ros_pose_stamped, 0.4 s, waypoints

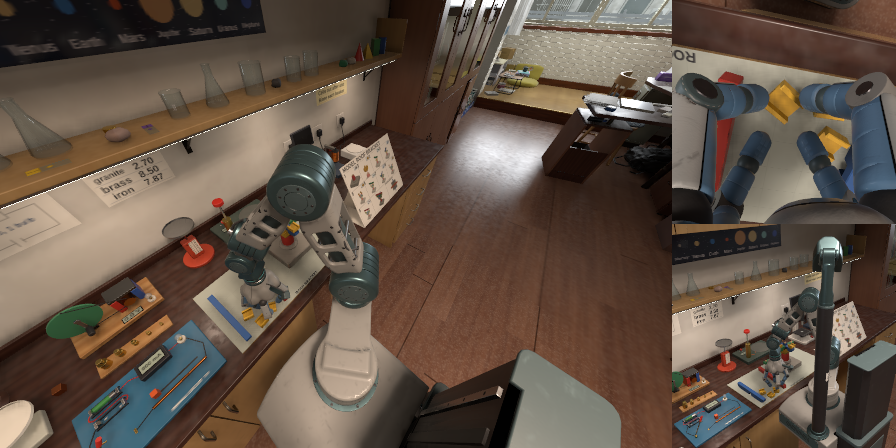R 378 16 68, 0 -1 -100, 48 88 -1, 42, tips 0 -30 157, 31 0 157, 0 30 157, -30 0 157. Base. Camera -5 104 777, 47 -51 -72, -74 -68 0
pose: {position: {x: 0.3775, y: 0.0157, z: 0.0680}, orientation: {x: 0.249, y: 0.969, z: -0.004, w: 0.000}}
gripper: {position: 0.0417}
thumb: {thumb_x: 0.0000, thumb_y: -0.0303, thumb_z: 0.1574}
index: {index_x: 0.0307, index_y: 0.0000, index_z: 0.1571}
middle: {middle_x: 0.0000, middle_y: 0.0304, middle_z: 0.1573}
ring: {ring_x: -0.0300, ring_y: 0.0000, ring_z: 0.1570}
base: {forward: 0.0000, left: 0.0000, turn_left: 0.000}

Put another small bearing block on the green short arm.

pose: {position: {x: 0.3776, y: 0.0156, z: 0.0426}, orientation: {x: 0.248, y: 0.969, z: -0.002, w: 0.001}}
gripper: {position: 0.0415}
thumb: {thumb_x: 0.0000, thumb_y: -0.0305, thumb_z: 0.1575}
index: {index_x: 0.0308, index_y: 0.0000, index_z: 0.1570}
middle: {middle_x: 0.0000, middle_y: 0.0300, middle_z: 0.1574}
ring: {ring_x: -0.0297, ring_y: 0.0000, ring_z: 0.1574}
